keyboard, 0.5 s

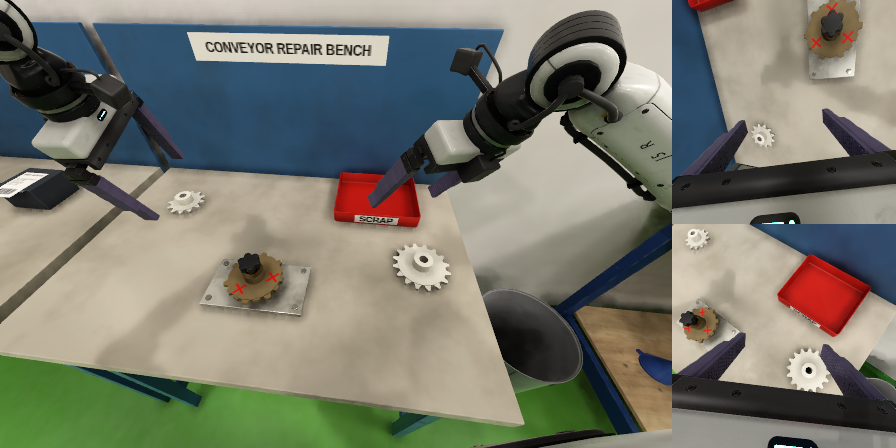R 131 278 356, -31 87 39, 91 15 39, 128. L -326 269 381, 3 94 33, -5 34 -94, 128. Base. Head -9 45. Camera 497, 0 71 71, 100 0 0

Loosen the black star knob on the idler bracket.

R> d22 f21 w14 k1 e7 l3 L> d51 f30 s12 k6 e19 j6
